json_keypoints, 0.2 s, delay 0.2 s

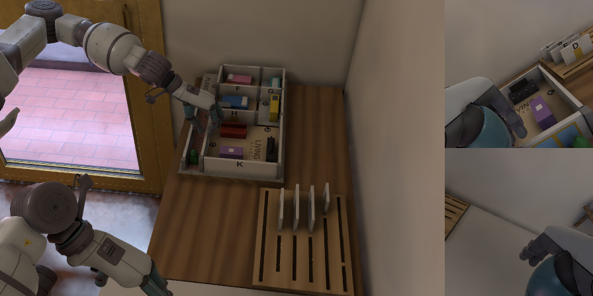R 651 -74 250, 0 -1 -100, 100 -5 0, 119, tips 21 -14 152, 30 130 154, 6 130 155. L 549 583 81, 19 3 -98, -96 -22 -19, 13, tips 21 -40 153, 30 -73 155, 5 -74 154. Base. Camera 947 -425 1042, -23 68 -70, 95 33 0
{"right": {"points": [650.5, -73.4, 369.9, 581.6, -70.5, 249.6, 720.5, -77.8, 250.2], "thumb": [21.3, -13.5, 151.9], "index": [29.9, 129.6, 153.6], "middle": [5.7, 130.3, 154.5]}, "left": {"points": [526.6, 579.7, 198.3, 533.4, 579.4, 77.4, 564.8, 586.4, 83.6], "thumb": [20.9, -40.1, 152.6], "index": [29.6, -73.0, 154.6], "middle": [5.4, -73.6, 153.9]}, "base": [0.0, 0.0, 0.000]}

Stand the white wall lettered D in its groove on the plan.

{"right": {"points": [650.7, -73.5, 369.8, 581.8, -70.6, 249.5, 720.7, -77.9, 250.1]}, "left": {"points": [584.8, 532.4, 240.5, 590.5, 538.8, 119.4, 626.1, 546.0, 127.1], "thumb": [21.0, -39.0, 152.5], "index": [29.6, -76.7, 154.7], "middle": [5.4, -76.5, 154.4]}, "base": [-0.1, 0.1, 0.000]}
